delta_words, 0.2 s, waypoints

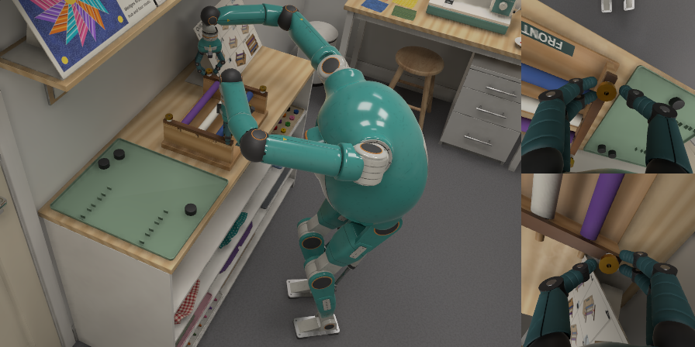R -97 1258 1846, 0 100 0, -99 0 -13, 31, tips 0 -25 145, 12 24 147, -12 24 147. L -7 1259 1460, 1 100 0, -1 0 -100, 31, tips 0 25 145, 12 -23 146, -12 -23 147. Base. Camera 1403, 6 70 71, 100 -8 0

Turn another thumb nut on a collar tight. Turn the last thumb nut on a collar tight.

R right 0 tipaway 0 close 6t500505500i500495500m500495500 L right 0 tipaway 0 close 5t500495500i500504500m500505500 B500500500
